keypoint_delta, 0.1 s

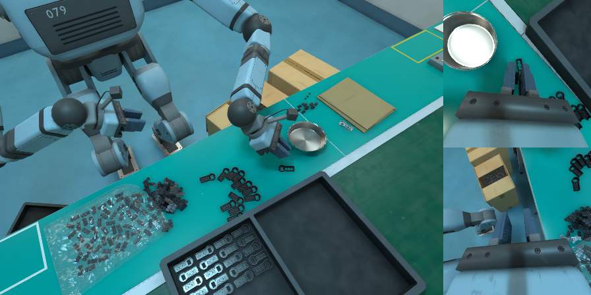R -259 570 497, 73 59 35, 43 0 -90, 26. L 156 634 427, 69 68 -25, -34 0 -94, 11. Camera 1452, -3 82 57, 100 3 0

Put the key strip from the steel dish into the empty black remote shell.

R500500500 L482504471515501540501501534
